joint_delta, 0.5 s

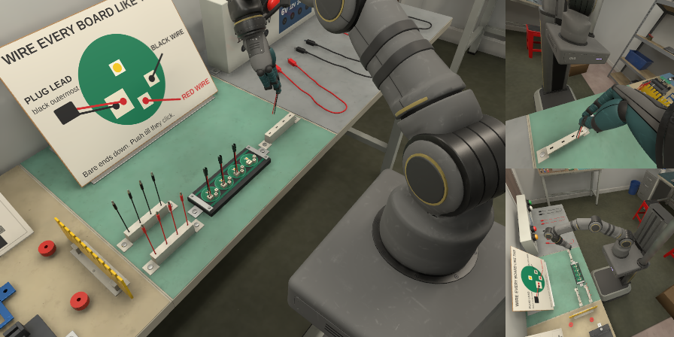R joints 23 56 11 55 -3 107 -132, 453 -140 139, -25 -29 -93, -59 80 -9, 0, tips 13 33 105, 13 46 106, 6 37 55. Torso joints 534. Base. Camera 18 404 635, 47 -49 -73, -75 -66 -4

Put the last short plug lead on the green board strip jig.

R606416515659723353711500t500508498i501492497m500500500 B500500500
